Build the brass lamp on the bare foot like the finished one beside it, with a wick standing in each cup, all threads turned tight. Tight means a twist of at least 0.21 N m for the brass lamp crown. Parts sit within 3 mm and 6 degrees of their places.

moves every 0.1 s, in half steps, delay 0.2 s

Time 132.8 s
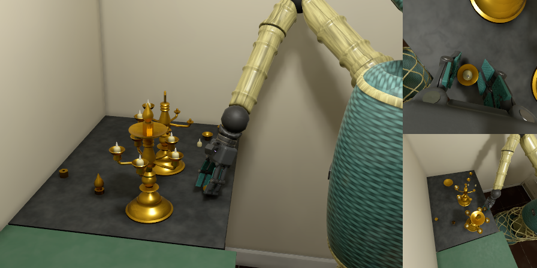C525 R507685551465591478446500584043e579547630

hold
R500494500
R498488500
R496478503500502500500
R493468505500506500500
R489454510500508500500
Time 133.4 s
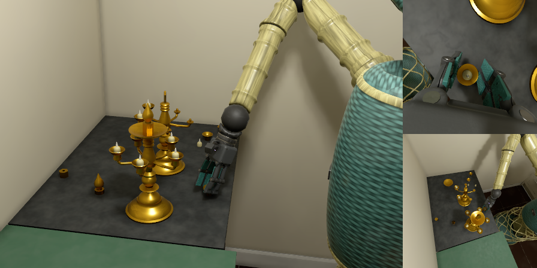C525 R507683552465591478446500584043e580544629

R484442513500510500500e527448477
R477430518502514500500e533446477
R470422525502518500500e539450480
R461418535500520498500
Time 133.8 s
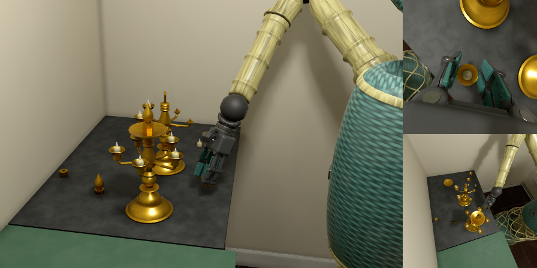C525 R504672554464591480452500588043e586534625

R454416542500520500500
R449416549500522500500
R448420553500520500500
R447426551500518500500
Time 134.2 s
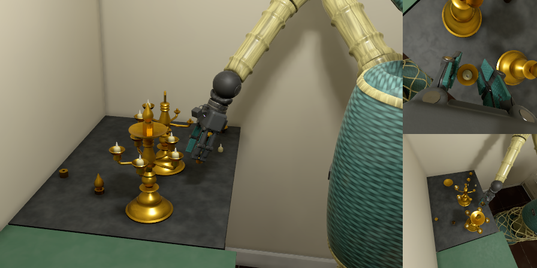C525 R495654562462591486466500594043e595527624

R451436548502516500500
R458448541502512502500
R465458534500510502500
R477472524500508502500
